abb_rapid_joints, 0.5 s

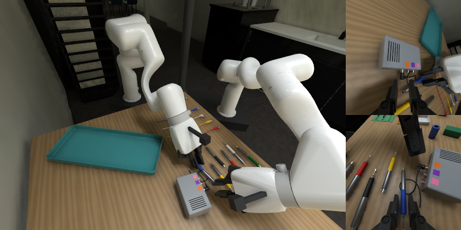R joints 36 31 7 102 23 5 -31, 603 142 922, 45 52 -73, 76 -65 0, 19. L joints 4 56 -24 47 61 103 -64, 703 222 955, -18 -70 -69, -72 -39 57, 21. Camera 938 95 1413, -74 -10 -66, -18 98 5
T_ROB_R: MoveAbsJ [36.2,31.0,7.1,101.7,23.2,5.3,-31.1], vmax, fine, tool0;
T_ROB_R: g_MoveTo 18.7;
T_ROB_L: MoveAbsJ [4.1,55.6,-24.2,46.6,60.8,102.9,-63.6], vmax, fine, tool0;
T_ROB_L: g_MoveTo 21.4;

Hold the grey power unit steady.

T_ROB_R: MoveAbsJ [36.1,31.1,7.2,101.7,23.3,5.2,-31.1], vmax, fine, tool0;
T_ROB_R: g_MoveTo 12.7;
